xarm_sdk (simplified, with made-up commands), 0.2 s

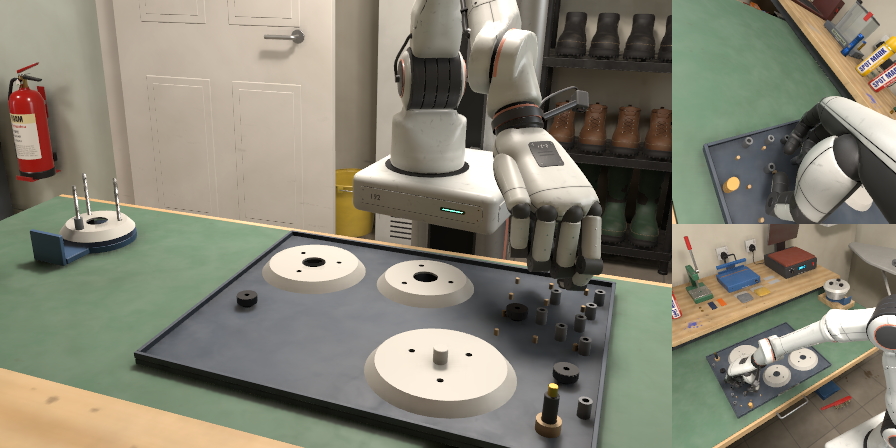R 519 364 868, 0 0 -100, 71 70 0, 16, tips 24 40 155, 25 93 156, 9 62 105, -14 57 94, -31 55 84. Base. Camera 1359 527 1263, -81 -46 -36, -50 87 0
arm.set_servo_cartesian([519.3, 363.7, 867.7, 179.8, 0.0, 134.7])
arm.set_gripper_position(98)
arm.move_thumb(24.0, 40.3, 154.6)
arm.move_index(24.6, 93.0, 156.1)
arm.move_middle(8.7, 61.6, 105.0)
arm.move_ring(-14.0, 57.3, 93.8)
arm.move_little(-30.5, 55.4, 84.2)
base.move(0.0, 0.0, 0.0)

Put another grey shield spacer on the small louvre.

arm.set_servo_cartesian([517.6, 364.5, 859.8, 179.8, 0.0, 134.7])
arm.set_gripper_position(73)
arm.move_thumb(24.0, 45.3, 154.6)
arm.move_index(24.6, 89.0, 156.1)
arm.move_middle(8.6, 61.8, 105.3)
arm.move_ring(-14.1, 57.5, 94.1)
arm.move_little(-30.2, 55.5, 84.2)
